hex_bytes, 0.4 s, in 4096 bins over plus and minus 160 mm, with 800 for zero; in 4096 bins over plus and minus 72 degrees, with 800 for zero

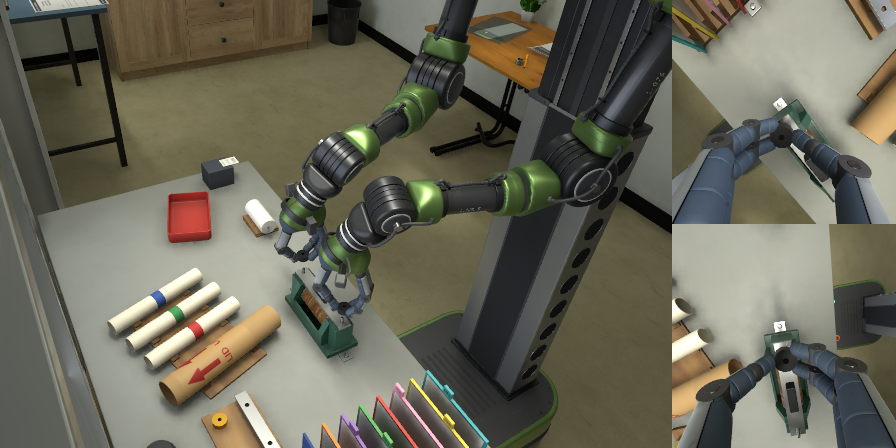R -17 792 870, 1 99 13, 89 -7 46, 14, tips 0 -16 145, 12 15 146, -12 15 146. L 65 794 735, 5 99 -11, -98 7 20, 13, tips 0 16 145, 12 -14 146, -12 -15 146. Base. Camera 921, 4 63 77, 100 -7 0

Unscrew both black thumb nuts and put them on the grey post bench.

AEC6B18C27E77EF8D7FF38007ED8088007F47F6800800800B1C7FB8DD7FB7A5748FFF800800800800800800800800800800800800
